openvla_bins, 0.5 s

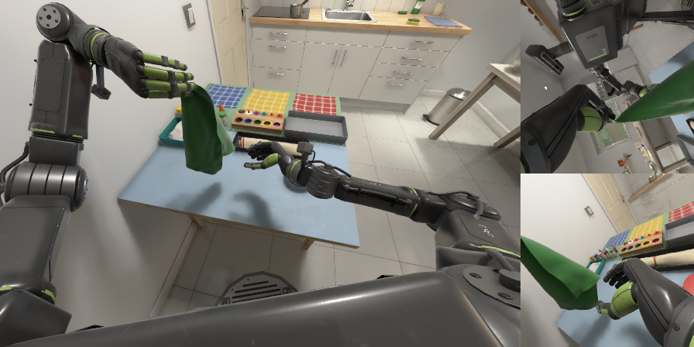R -32 -48 523, -94 12 31, 10 -79 61, 41, tips 15 19 124, 21 74 125, 4 75 125, -12 75 121, -27 77 109. L -158 -181 373, 87 -2 49, -34 -75 57, 0, tips 9 -49 122, 21 -46 124, 2 -54 128, -12 -47 122, -28 -49 109. Base. Camera 578, 0 -61 -79

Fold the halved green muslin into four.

128 128 128 128 128 128 109 128 128 128 128 128 128 128 128 128 128 128 128 128 128 128 128 128 128 128 128 128 0 128 128 128 128 128 128 128 128 128 128 128 128 128 128 128 128 128 128
